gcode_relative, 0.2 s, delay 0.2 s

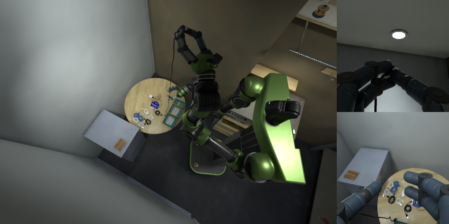R 570 -333 755, 84 -8 -54, -9 -100 0, 30, tips 0 -24 145, 12 23 146, -12 23 146. L 516 -111 1604, 64 -48 59, -58 -81 -3, 0, tips 0 4 144, 12 -10 147, -12 -1 145. Base. Camera 523 303 1984, 3 -36 -93, -99 -10 1

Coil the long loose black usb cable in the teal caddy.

T1 G91 G1 X0.2 Y0.4 Z0.0
T2 G91 G1 X17.2 Y19.4 Z-33.3 A3.4 B-5.0 C7.9 S0.0
T2 M100 (thumb) 0.0 -2.1 -0.7
T2 M100 (index) 0.0 1.4 -0.6
T2 M100 (middle) 0.0 1.3 -0.6
